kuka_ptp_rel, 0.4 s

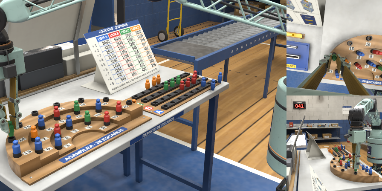R joints -53 67 40 0 73 52, 687 857 955, 0 0 -100, 0 -100 0, 20. Torso joints 150. Base. Camera -308 1374 1487, 59 -71 -39, -76 -64 0

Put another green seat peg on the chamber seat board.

PTP_REL {A1 -0.01, A2 0.09, A3 0.24, A4 0.00, A5 -0.33, A6 0.01}
GRIP(10.9)
